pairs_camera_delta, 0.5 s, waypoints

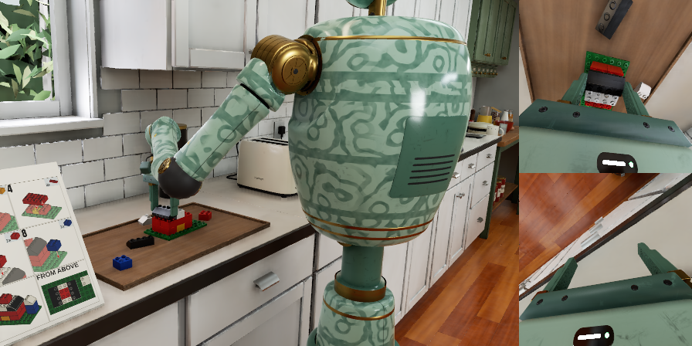R 352 34 1666, -4 97 22, -86 8 -50, 110. L -262 99 1266, -3 97 22, -84 -15 52, 62. Base. Camera 1374, 4 -97 -22

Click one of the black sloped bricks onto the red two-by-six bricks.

R: position x=+0 y=+0 z=+0 rotation rx=+0.2 ry=+0.0 rz=-0.1 | L: position x=+0 y=+12 z=+3 grip=-10 | base forward=+0 left=+0 turn_left=+0.0
